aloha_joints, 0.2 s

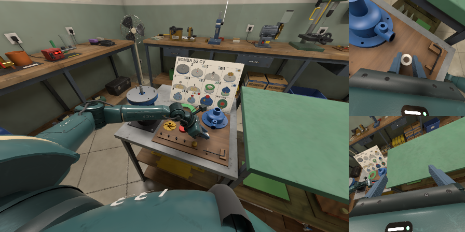R joints 104 121 -37 112 -63 92 10, 214 -502 483, 86 4 -50, -4 -99 -14, 110. L joints 64 36 -82 98 -106 41 -9, 502 10 45, 27 -65 -71, -92 -39 0, 28. Torso joints 324. Base. Head 20 42. Camera 107 29 498, 69 26 -68, 35 -94 0
[1.116, 0.636, -1.438, 1.716, -1.845, 0.712, -0.151, 0.26, 1.818, 2.110, -0.644, 1.948, -1.104, 1.612, 0.173, 1.00, 0.324, 0.000, 0.000, 0.000, 0.355, 0.741]

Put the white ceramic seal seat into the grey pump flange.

[1.188, 0.711, -1.430, 1.799, -1.822, 0.751, -0.079, 0.00, 1.816, 2.109, -0.641, 1.946, -1.104, 1.613, 0.173, 1.00, 0.323, 0.000, 0.000, 0.000, 0.353, 0.741]
